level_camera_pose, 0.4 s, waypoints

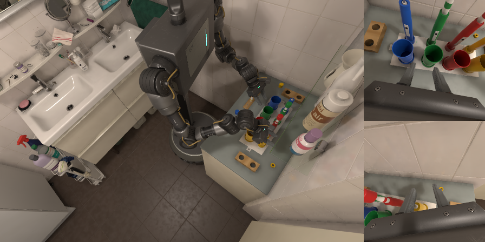R 316 906 335, 70 66 -26, -34 0 -94, 42. L 336 984 619, 44 79 -43, -69 0 -72, 44. Base. Camera 1093, -14 88 46, 99 16 0
R579726334570566474466500406042 L584746405544579457431500428044 B500500500

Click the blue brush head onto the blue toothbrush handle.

R580746319566569472461500408042
